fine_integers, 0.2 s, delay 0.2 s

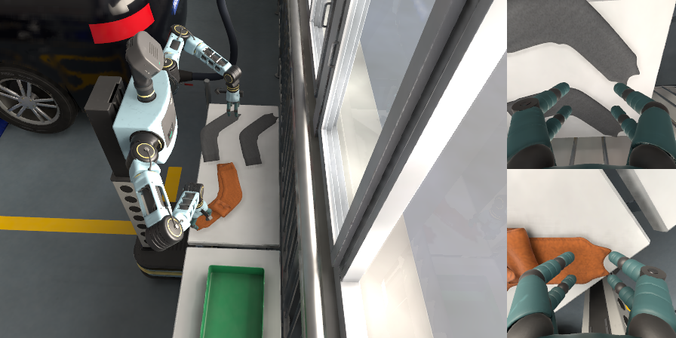R 223 -214 32, 0 0 -100, -67 -74 0, 44, tips 19 -30 131, 19 31 131, -19 31 131, -19 -31 131. L 332 395 126, 0 0 -100, 5 100 0, 58, tips 19 37 131, 19 -37 131, -19 -37 131, -19 37 131. Base. Camera 466 -1037 1462, -1 62 -79, 100 4 2
22275,-21437,3196,29307,-11211,8,4448,1872,-3007,13126,1857,3061,13122,-1857,3108,13087,-1857,-3055,13140,33203,39483,12551,759,31399,22,5831,1850,3735,13130,1857,-3715,13127,-1857,-3695,13109,-1857,3696,13133,0,0,0

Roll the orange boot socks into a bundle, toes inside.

21826,-21251,1111,29296,-11267,9,2946,1873,-2179,13125,1857,2279,13128,-1857,2326,13092,-1857,-2220,13134,33194,39521,12536,760,31399,21,5877,1850,3799,13052,1857,-3714,13133,-1857,-3732,13110,-1857,3732,13135,-4,-8,0
